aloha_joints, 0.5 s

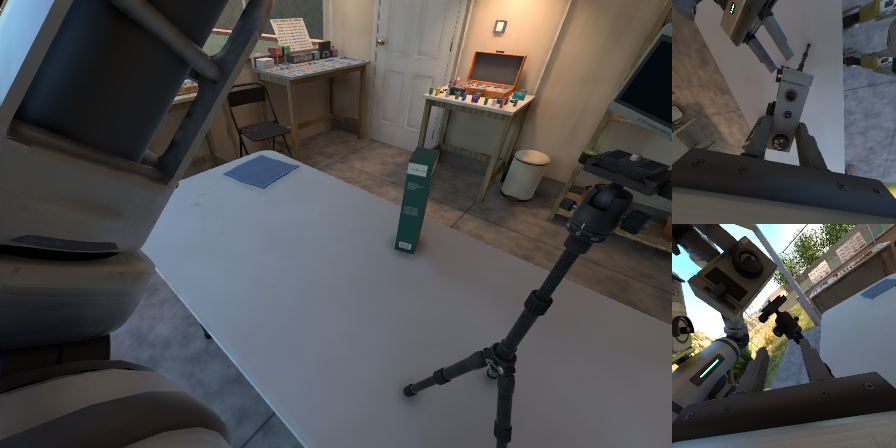R joints 44 13 -3 86 -65 100 -25, 440 -84 462, -29 96 1, 86 27 -43, 44. L joints 136 -1 -95 57 120 -109 117, 429 -14 608, 19 10 -98, -84 53 -11, 34. Torso joints 477. Base. Camera 108 54 623, 62 49 -61, 62 -79 0
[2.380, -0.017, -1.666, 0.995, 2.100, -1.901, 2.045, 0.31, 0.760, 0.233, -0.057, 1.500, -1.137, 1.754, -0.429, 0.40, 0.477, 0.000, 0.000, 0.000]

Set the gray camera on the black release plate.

[2.320, 0.060, -1.689, 0.947, 2.232, -1.935, 2.120, 0.26, 0.655, 0.126, -0.101, 1.540, -1.308, 1.706, -0.958, 0.34, 0.478, 0.000, 0.000, 0.000]
